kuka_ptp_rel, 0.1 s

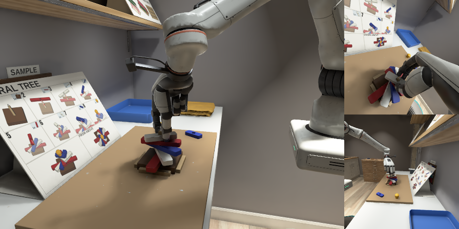R joints -46 29 90 -64 88 92, 559 319 120, 0 -2 -100, 56 -83 1, 23, tips 21 44 177, 34 88 178, 9 89 178, -15 61 79, -31 59 72. Torso joints 522. Base. Camera 310 901 354, 35 -90 -28, -93 -36 0

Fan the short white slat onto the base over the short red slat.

GRIP(24.5)
SET_index({index_x 0.0, index_y 1.0, index_z 0.0})
SET_middle({middle_x 0.1, middle_y 0.9, middle_z 0.1})
